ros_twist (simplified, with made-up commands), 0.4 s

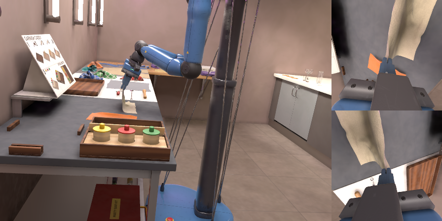R 448 -150 986, 36 7 -93, 92 16 37, 2. L 412 57 987, 36 6 -93, -92 -16 -37, 2. Base. Camera 120 1554 1286, 4 -97 -26, -99 -6 10

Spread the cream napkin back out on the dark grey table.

right_twist: {linear: {x: 0.090, y: 0.014, z: -0.090}, angular: {x: -0.01, y: 0.03, z: 0.00}}
right_gripper: {position: 0.003}
left_twist: {linear: {x: 0.091, y: 0.016, z: -0.090}, angular: {x: -0.01, y: 0.04, z: 0.00}}
left_gripper: {position: 0.003}
cmd_vel: {linear: {x: 0.000, y: 0.000}, angular: {z: 0.000}}
